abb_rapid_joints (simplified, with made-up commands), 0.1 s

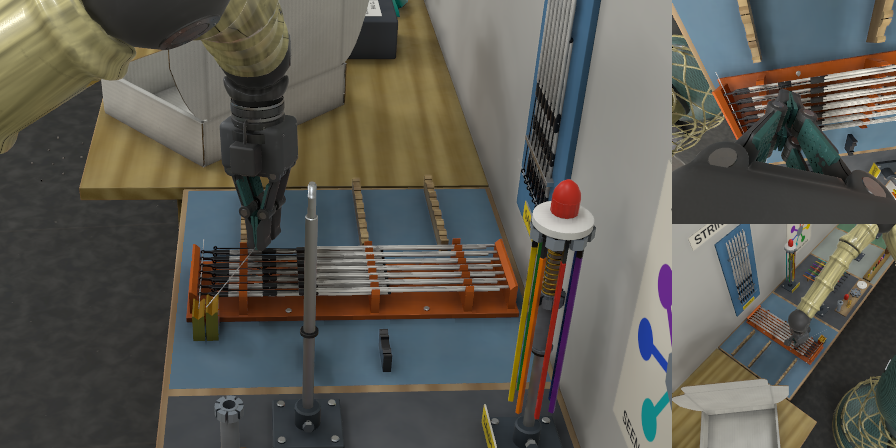R joints 128 12 57 114 -63 -64 21, 586 80 78, 3 -12 -99, 88 -47 8, 0. Torso joints 421. Camera 516 -1053 820, 12 83 -54, 99 -12 3
MoveAbsJ [128.3,11.7,56.7,113.8,-62.7,-63.5,21.3], v10, fine, tool0;
g_MoveTo 0.0;
Set_torso [421.0];

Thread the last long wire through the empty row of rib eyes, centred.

MoveAbsJ [127.2,11.4,59.5,115.1,-63.0,-62.0,15.3], v200, fine, tool0;
g_MoveTo 0.1;
